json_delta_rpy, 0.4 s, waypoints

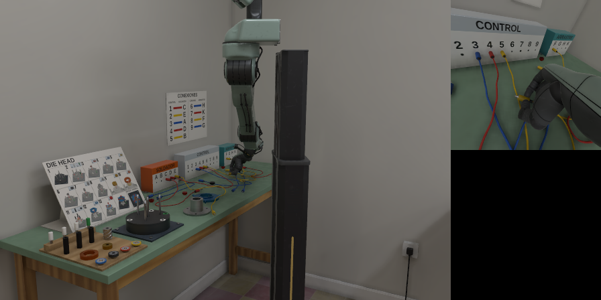R 107 -709 21, 37 9 -92, 24 -97 1, 0, tips 22 41 128, 25 67 130, 8 53 76, -14 50 68. Base. Camera 132 1633 586, 1 -98 -18, -100 -1 0

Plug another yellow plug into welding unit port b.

{"arm": {"position": {"x": 26.4, "y": 13.2, "z": 64.7}, "rotation": {"roll": 2.8, "pitch": -11.8, "yaw": -7.3}, "thumb": {"thumb_x": 1.1, "thumb_y": 8.6, "thumb_z": -3.9}, "index": {"index_x": 1.7, "index_y": -8.5, "index_z": -4.1}, "middle": {"middle_x": 0.0, "middle_y": 0.4, "middle_z": -0.5}, "ring": {"ring_x": 0.0, "ring_y": 2.2, "ring_z": -1.4}}, "base": {"forward": 0.1, "left": 0.0, "turn_left": 0.0}}
